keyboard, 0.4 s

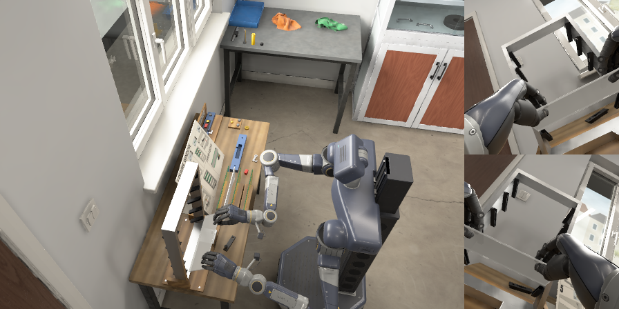R -81 1446 890, -88 46 -8, -47 -88 9, 0, tips 16 40 124, 24 53 124, 4 53 125, -12 53 122, -27 54 109. L -117 1448 721, -77 47 43, 48 87 -11, 0, tips 15 -40 124, 22 -54 125, 4 -53 125, -13 -52 122, -28 -53 109. Base. Camera 1617, -1 74 67, 100 1 0

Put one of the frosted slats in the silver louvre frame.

R> a11 f10 w5 k1 l1 L> a10 f8 w5 k1 q1 l1
